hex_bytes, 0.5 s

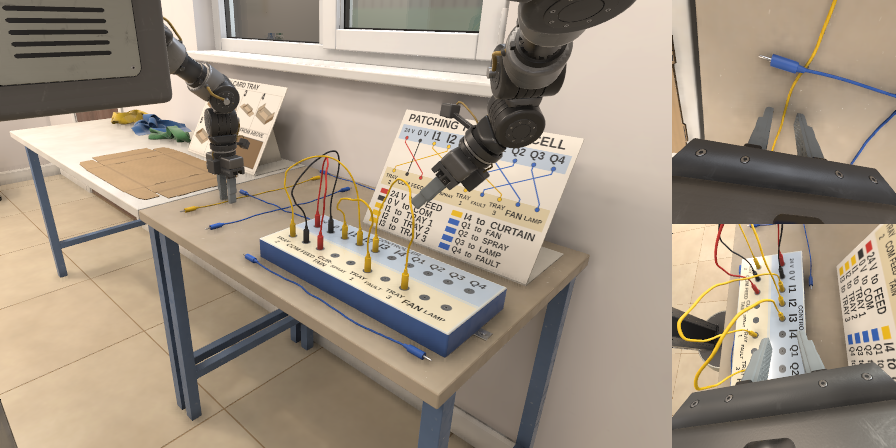R 163 291 789, -53 77 36, 57 0 82, 36. L -293 454 1214, 1 100 -1, 73 -1 -68, 30. Base. Camera 1208, 1 40 92, 100 -1 0

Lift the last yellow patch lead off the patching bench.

800800800800800800AC07FD7F982380A7F47E5C29800800800
